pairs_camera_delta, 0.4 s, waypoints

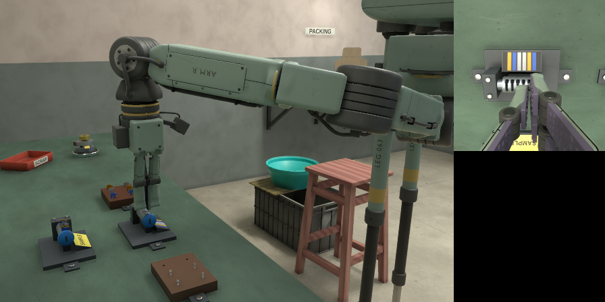R -146 85 726, 0 97 25, 47 22 -85, 2. Camera 1158, 0 -97 -25

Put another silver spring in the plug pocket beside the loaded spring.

position x=+0 y=+6 z=+2 grip=-2
